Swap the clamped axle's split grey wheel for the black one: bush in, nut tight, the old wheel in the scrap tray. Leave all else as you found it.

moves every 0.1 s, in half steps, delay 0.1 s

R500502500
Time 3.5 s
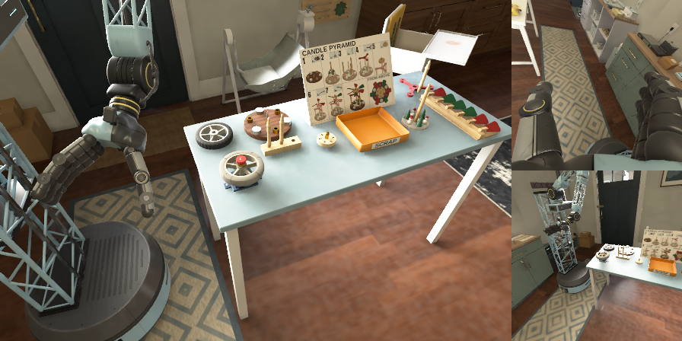C545 R423618349486545412404474502152t500408676i530590678m500590678r470590678e429482458

B504500495
B514500484
B528499468
R504504497 B541498454
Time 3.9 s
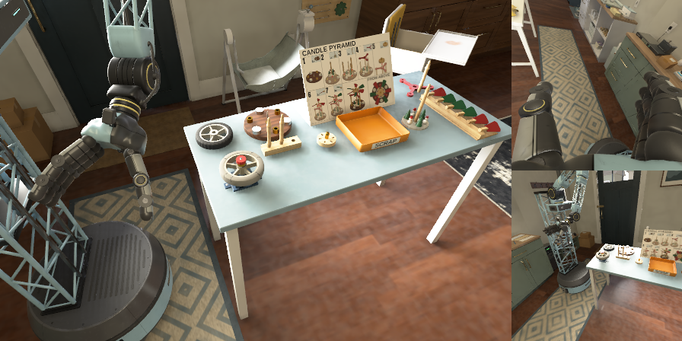C545 R424617346483545412404474505152t500408676i530590678m500590678r470590678e432482456

R503504495 B550498444
B555497438
B556497435
B553497439
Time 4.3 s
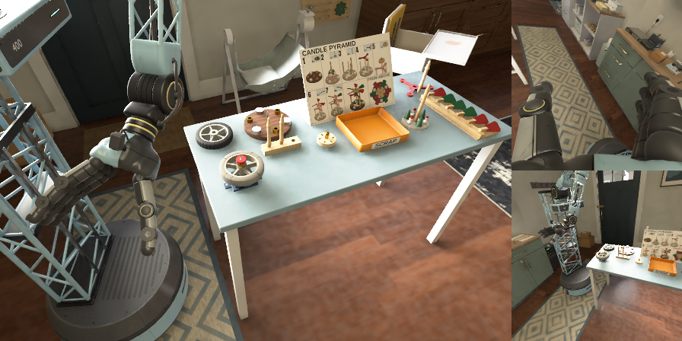C545 R430618329468545417406474522152t500408676i530590678m500590678r470590678e454482439

B547498447
B537498459
B523499473
B510499489
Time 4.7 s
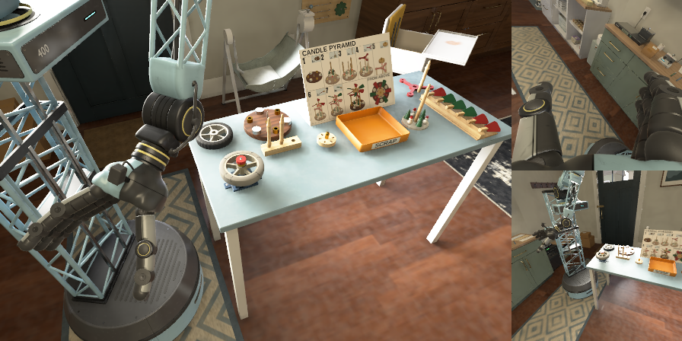C545 R432618314456545422410473535152t500408676i530590678m500590678r470590678e473482417

R497500504
hold
hold
hold
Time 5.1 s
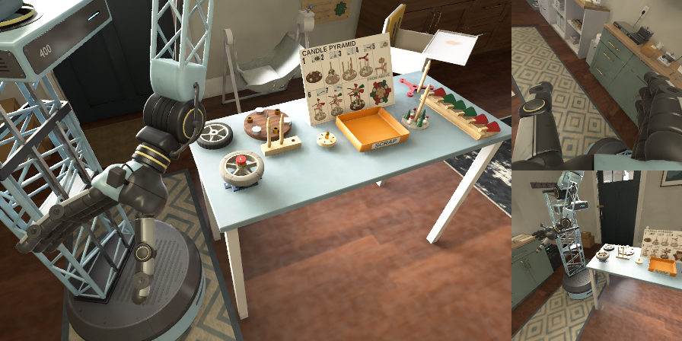C545 R432618314456545422410474536152t500408676i530590678m500590678r470590678e476482415

hold
hold
hold
hold
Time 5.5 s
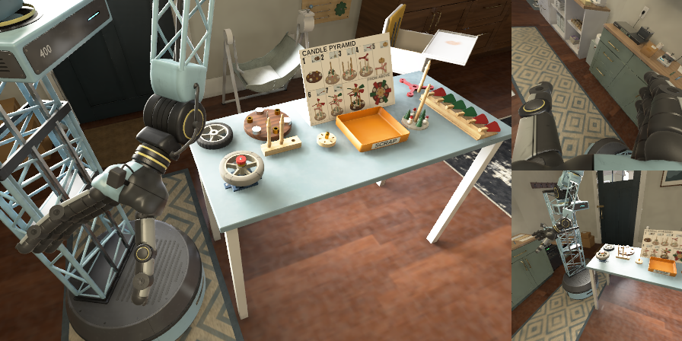C545 R432618314456545422410474536152t500408676i530590678m500590678r470590678e476482415

hold
hold
Re494496501
hold
R500500500e490494503
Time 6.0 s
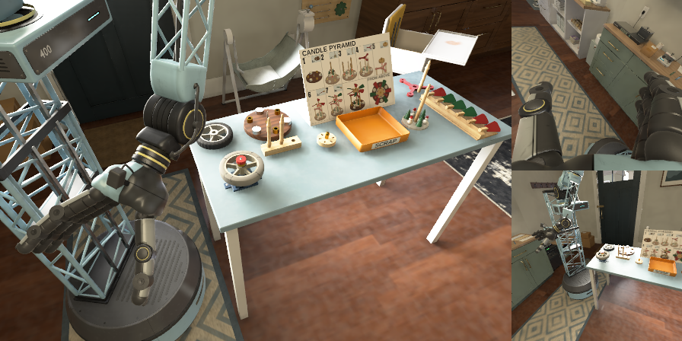C545 R432618314456545422410474536152t500408676i530590678m500590678r470590678e475482415

Re489494504
Re486496503
Re486496503
Re484496504
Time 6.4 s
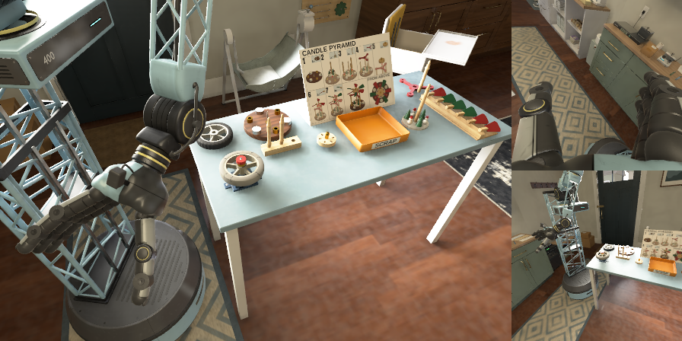C545 R432618314456545422410474536152t500408676i530590678m500590678r470590678e473482415

Re481496503
Re480496504
Re478496505
Re477496504
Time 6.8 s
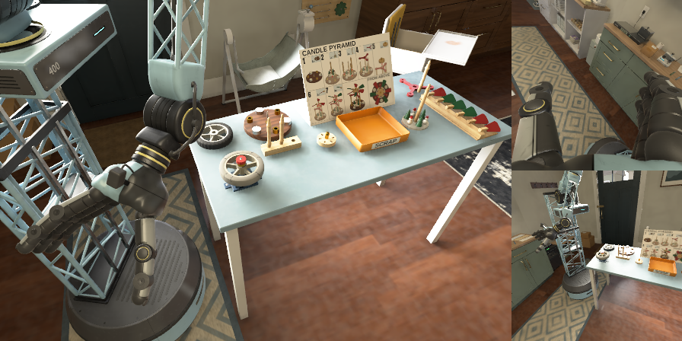C545 R432618314456545422410474536152t500408676i530590678m500590678r470590678e470482416

Re475496505
Re473498506
Re469498506
Re467498507
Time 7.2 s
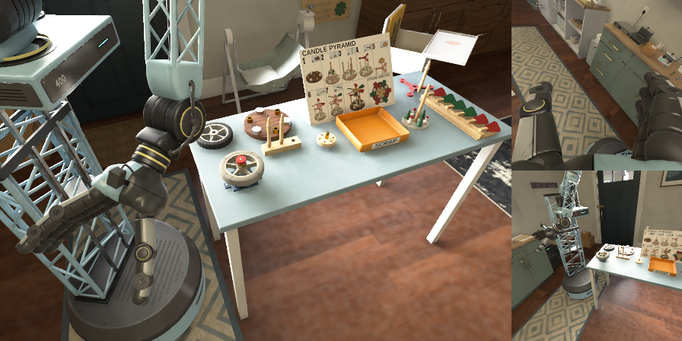C545 R432618314456545422410474536152t500408676i530590678m500590678r470590678e465482417

Re467500507
Re467500507
Re466502505
Re464502506
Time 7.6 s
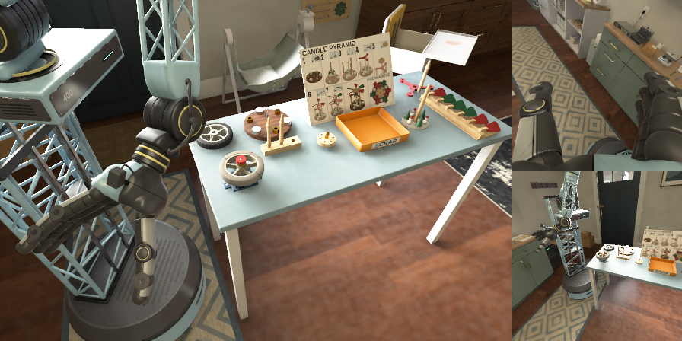C545 R433617314456545422410474536152t500408676i530590678m500590678r470590678e458483418

Re463504507
Re463504507
Re463504507
Re462506505
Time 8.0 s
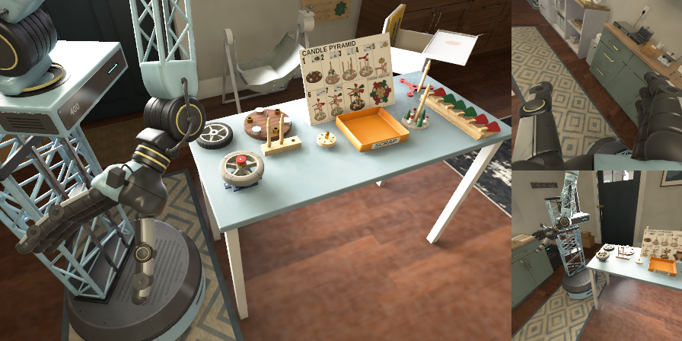C545 R432617314456545423410474536152t500408676i530590678m500590678r470590678e451484419

Re460508506
Re460508506
Re460508506
Re460510506
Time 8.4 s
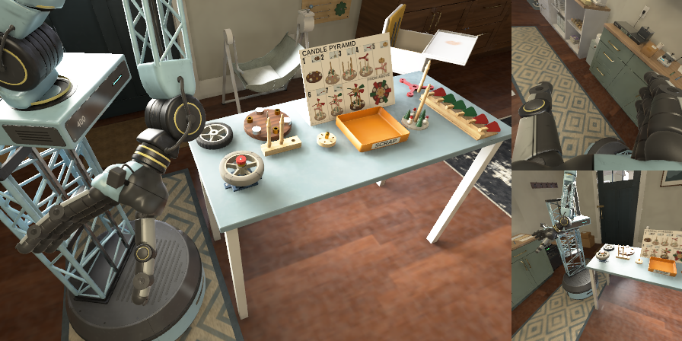C545 R432617314456545423410474536152t500408676i530590678m500590678r470590678e443486420

Re459512504
R500504500e459512504
Re459514504
Re459514504
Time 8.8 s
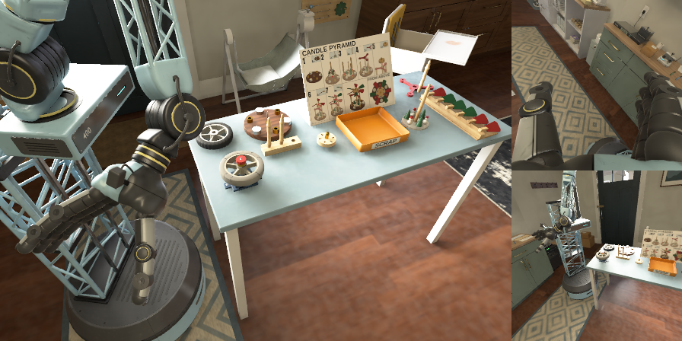C545 R432617314456545423410474536152t500408676i530590678m500590678r470590678e435488421

Re460516506
Re460516506
R500504500e461516503
Re467514502
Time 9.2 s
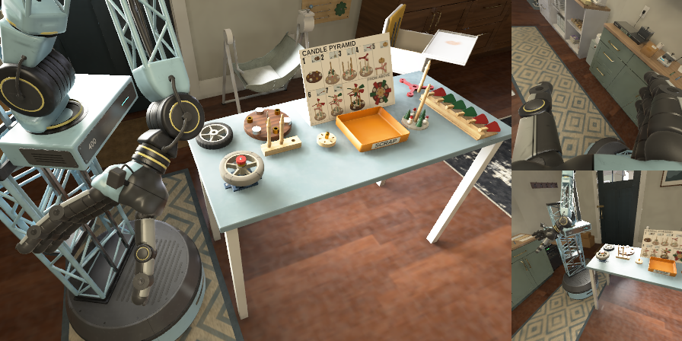C545 R432617314456545423410474536152t500408676i530590678m500590678r470590678e426492422

Re472512504
Re477510504
Re480510502
Re482508501
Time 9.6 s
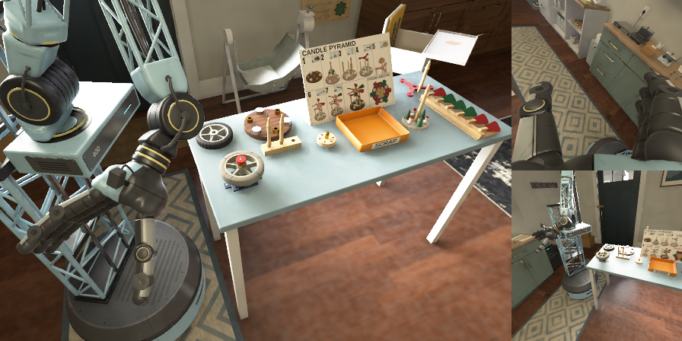C545 R432618314456545423410474536152t500408676i530590678m500590678r470590678e420495423

hold
R500504500e489504501
Re491504500
hold
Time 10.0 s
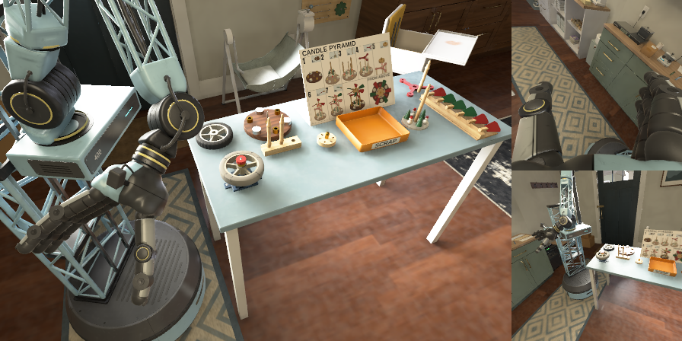C545 R432618314456545423410474536152t500408676i530590678m500590678r470590678e418496423

hold
hold
Ri500501500r500501500
Ri500508497r500508497
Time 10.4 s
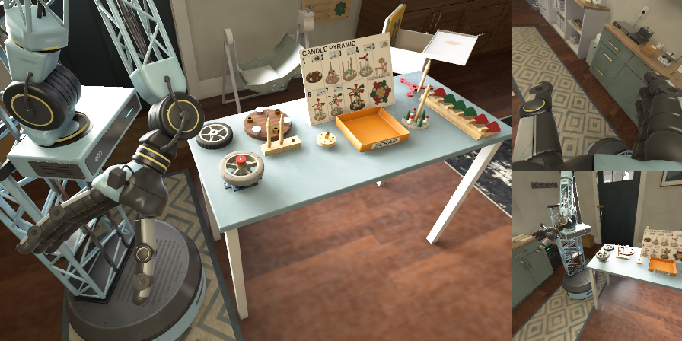C545 R432618314456545423410474536152t500408676i530590678m500590678r470590678e417496423

Ri500517491r500517491
Ri500528483r500528483
hold
Ri500517487r500517487
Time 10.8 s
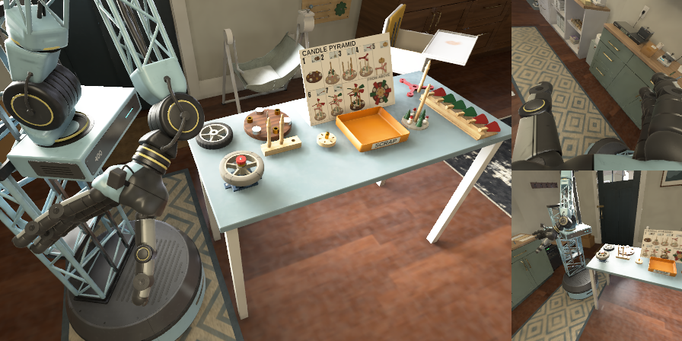C545 R432618314456545423410474536152t500408676i530606670m500590678r470606670e417496423

Ri500509493r500509493
hold
hold
R507500517494510481500t500503500m500498500
